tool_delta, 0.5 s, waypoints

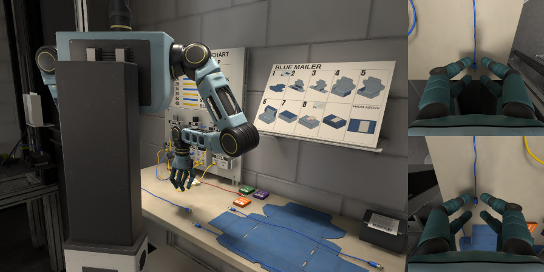R -79 418 974, 0 100 0, 65 0 76, 14, tips 19 -15 131, 19 15 131, -19 15 131, -19 -15 131. L -400 416 1243, 0 100 0, -65 0 -76, 14, tips 19 15 131, 19 -15 131, -19 -16 131, -19 16 131. Base. Camera 520, 0 21 98, 100 -2 0

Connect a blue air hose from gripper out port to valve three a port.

R501498590500500501501t500499501i500500500m500500500r500500500 L497495592501499498501t500501500i500499500m500501500r500500500 B500500500
